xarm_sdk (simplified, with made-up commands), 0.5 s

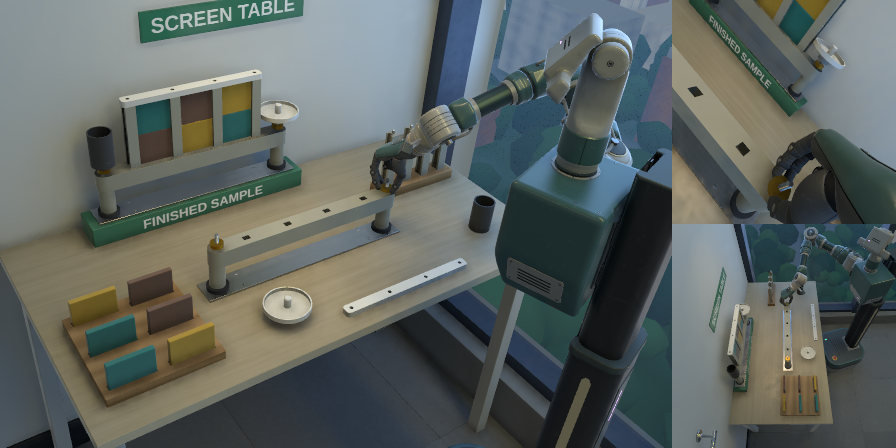R 518 -178 131, 0 0 -100, 100 1 0, 20, tips 15 28 124, 25 61 125, 6 64 125, -10 40 63, -21 39 56. Base. Camera -256 1100 1073, 47 -66 -58, -78 -62 7
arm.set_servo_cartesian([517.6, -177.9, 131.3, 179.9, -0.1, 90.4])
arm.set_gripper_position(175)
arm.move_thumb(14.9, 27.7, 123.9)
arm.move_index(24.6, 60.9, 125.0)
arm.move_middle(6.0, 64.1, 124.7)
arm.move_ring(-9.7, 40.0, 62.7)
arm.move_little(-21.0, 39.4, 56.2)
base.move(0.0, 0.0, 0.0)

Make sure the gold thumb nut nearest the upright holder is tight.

arm.set_servo_cartesian([519.2, -177.7, 130.9, 180.1, -0.3, 77.8])
arm.set_gripper_position(41)
arm.move_thumb(18.8, 60.0, 110.8)
arm.move_index(21.5, 44.7, 119.3)
arm.move_middle(5.9, 48.2, 117.8)
arm.move_ring(-9.6, 41.0, 57.1)
arm.move_little(-20.8, 40.2, 52.2)
base.move(0.2, 0.0, 0.0)
